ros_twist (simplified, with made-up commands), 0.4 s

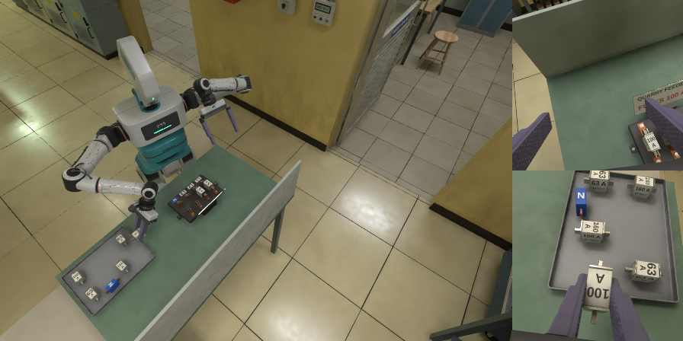R 493 -371 122, 11 -55 -83, -98 -18 0, 29. L 433 201 372, 61 0 -79, 0 -100 0, 128. Base. Camera 1267 -316 1358, -46 40 -79, 64 77 2

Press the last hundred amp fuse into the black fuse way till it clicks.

right_twist: {linear: {x: -0.016, y: 0.127, z: -0.001}, angular: {x: 0.00, y: 0.00, z: 0.69}}
right_gripper: {position: 0.000}
left_twist: {linear: {x: 0.000, y: 0.000, z: 0.000}, angular: {x: 0.00, y: 0.00, z: 0.00}}
left_gripper: {position: 0.128}
cmd_vel: {linear: {x: 0.000, y: 0.000}, angular: {z: 0.000}}
